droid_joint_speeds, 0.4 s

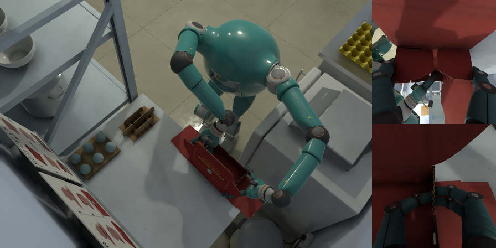R joints 152 18 -111 91 -99 77 28, 561 81 23, 67 -22 -71, -25 -97 6, 0, tips 0 -9 129, 12 7 131, -12 6 130. L joints 113 83 -88 66 -28 84 -8, 576 295 42, -9 -74 -67, 98 -17 6, 126, tips 0 80 142, 12 -75 145, -12 -77 144. Torso joints 329. Base. Camera 1053 287 1376, -40 -21 -89, -53 84 4

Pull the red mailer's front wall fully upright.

[0.02, 0.01, 0.03, 0.06, -0.04, -0.03, 0.04, 1.00, 0.000, 0.000, 0.000, 0.000, 0.000, 0.000, 0.000, 0.000, 0.000, 0.00, 0.00, 0.00, 0.00, 0.00, 0.00, 0.00, 0.01, 0.000, 0.014, -0.005, 0.000, -0.009, -0.003, 0.000, -0.008, -0.004, 0.000, 0.000, 0.000, 0.000]
